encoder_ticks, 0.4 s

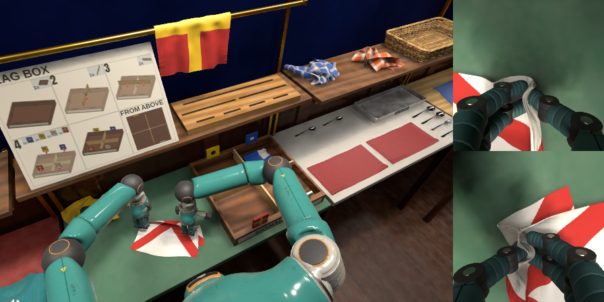R joints 89 44 -81 97 80 -78 -69, 463 -80 804, -1 0 -100, -79 62 1, 0, tips 0 -9 146, 12 5 148, -12 4 147. L joints 93 30 -80 63 86 -77 -165, 576 63 802, 1 0 -100, 79 -61 1, 0, tips 0 8 146, 12 -8 148, -12 -6 147. Torso joints 452. Base. Camera -80 83 1795, 61 -35 -71, -48 -88 2
3055,2544,1131,3153,2963,1165,1266,0,0,-9,146,12,5,148,-12,4,147,3102,2393,1136,2761,3023,1173,168,0,0,8,146,12,-8,148,-12,-6,147,452,0,0,2048

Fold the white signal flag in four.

3093,2558,1140,3218,2990,1138,1315,0,0,22,128,12,-19,134,-12,-18,134,3118,2469,1152,2887,3031,1142,220,0,0,-22,128,12,18,134,-12,17,134,451,0,0,2048
